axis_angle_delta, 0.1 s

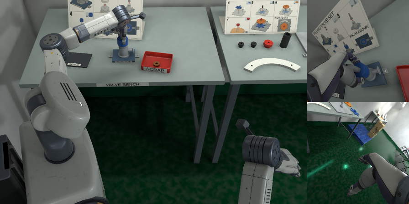R 607 -212 237, 0 0 -100, 100 0 0, 96, tips 15 -12 123, 21 106 124, 4 106 125, -13 107 122, -28 104 102. L 440 743 118, -1 0 -100, -10 -100 0, 47, tips 16 -17 125, 23 -79 126, 7 -80 125, -10 -43 56, -22 -42 51. Base. Camera 117 -511 1046, 25 63 -74, 93 -36 0

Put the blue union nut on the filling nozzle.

right position: 0.0 0.0 0.0; rotation: -0.90 -0.37 -0.22 0.1
left position: -0.2 -0.1 -0.1; rotation: -0.01 -0.02 -1.00 27.5; gripper: 3.2; thumb: -0.1 -1.8 -0.4; index: -0.1 0.9 -0.1; middle: 0.0 0.8 -0.2; ring: 0.0 0.0 0.0; little: 0.0 0.0 0.0
base: 0.0 0.0 0.0
